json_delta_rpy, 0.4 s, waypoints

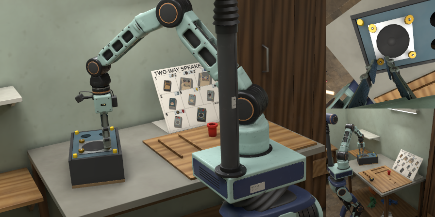R 443 329 148, 0 0 -100, 97 -25 0, 26. Base. Camera -1165 812 796, 87 -39 -31, -43 -90 -7

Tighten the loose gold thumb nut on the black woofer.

{"arm": {"position": {"x": -0.2, "y": -0.1, "z": -2.6}, "rotation": {"roll": 0.0, "pitch": 0.0, "yaw": 51.7}}, "base": {"forward": 0.0, "left": -0.1, "turn_left": 0.0}}
